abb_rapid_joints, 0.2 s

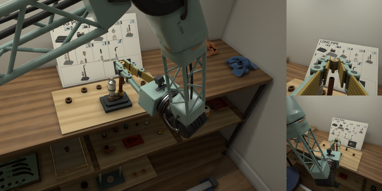R joints -1 64 98 77 94 18, 740 344 218, -25 97 0, 97 25 0, 22. Torso joints 158. Camera 453 -324 732, 37 64 -67, 90 -43 9
MoveAbsJ [-1.2,64.0,97.6,77.4,94.2,17.7], vmax, fine, tool0;
g_MoveTo 22.2;
Set_torso [158.1];

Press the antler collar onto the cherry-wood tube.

MoveAbsJ [-1.2,64.8,97.3,77.3,94.0,17.4], vmax, fine, tool0;
g_MoveTo 0.8;
